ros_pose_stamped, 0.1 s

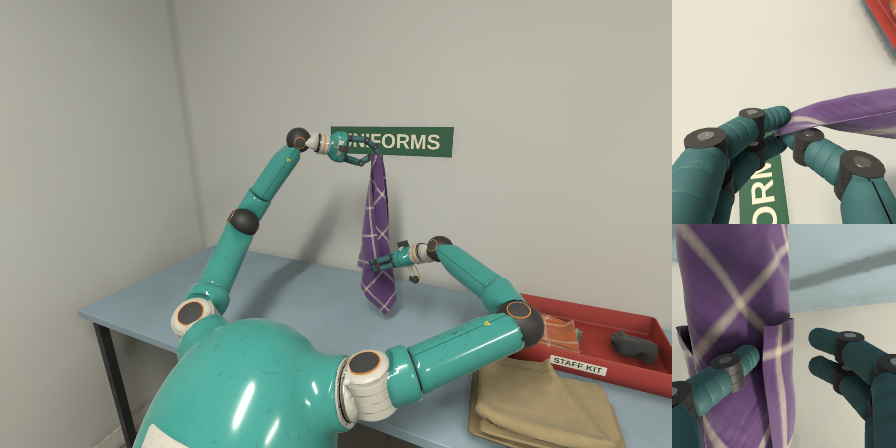R 573 -68 243, 28 85 -44, -95 31 0, 36, tips 0 -27 146, 12 26 147, -12 26 147. L 619 -30 581, 63 -75 -21, -12 17 -98, 0, tips 0 5 146, 12 -3 146, -12 -4 148. Base. Camera -442 -457 735, 84 45 -32, 46 -89 -3
right_pose: {position: {x: 0.5731, y: -0.0680, z: 0.2429}, orientation: {x: -0.500, y: 0.686, z: 0.310, w: 0.428}}
right_gripper: {position: 0.0357}
right_thumb: {thumb_x: 0.0000, thumb_y: -0.0270, thumb_z: 0.1457}
right_index: {index_x: 0.0115, index_y: 0.0258, index_z: 0.1470}
right_middle: {middle_x: -0.0115, middle_y: 0.0259, middle_z: 0.1468}
left_pose: {position: {x: 0.6188, y: -0.0301, z: 0.5813}, orientation: {x: -0.259, y: 0.733, z: -0.590, w: 0.219}}
left_gripper: {position: 0.0000}
left_thumb: {thumb_x: 0.0000, thumb_y: 0.0046, thumb_z: 0.1461}
left_index: {index_x: 0.0115, index_y: -0.0033, index_z: 0.1460}
left_middle: {middle_x: -0.0115, middle_y: -0.0040, middle_z: 0.1478}
base: {forward: 0.0000, left: 0.0000, turn_left: 0.000}

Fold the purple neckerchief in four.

right_pose: {position: {x: 0.5729, y: -0.0587, z: 0.2429}, orientation: {x: -0.499, y: 0.687, z: 0.310, w: 0.428}}
right_gripper: {position: 0.0362}
right_thumb: {thumb_x: 0.0000, thumb_y: -0.0276, thumb_z: 0.1457}
right_index: {index_x: 0.0115, index_y: 0.0259, index_z: 0.1469}
right_middle: {middle_x: -0.0115, middle_y: 0.0260, middle_z: 0.1467}
left_pose: {position: {x: 0.6189, y: -0.0301, z: 0.5813}, orientation: {x: -0.259, y: 0.733, z: -0.590, w: 0.219}}
left_thumb: {thumb_x: 0.0000, thumb_y: -0.0109, thumb_z: 0.1388}
left_index: {index_x: 0.0115, index_y: 0.0066, index_z: 0.1419}
left_middle: {middle_x: -0.0115, middle_y: 0.0084, middle_z: 0.1418}
base: {forward: 0.0001, left: 0.0000, turn_left: 0.000}
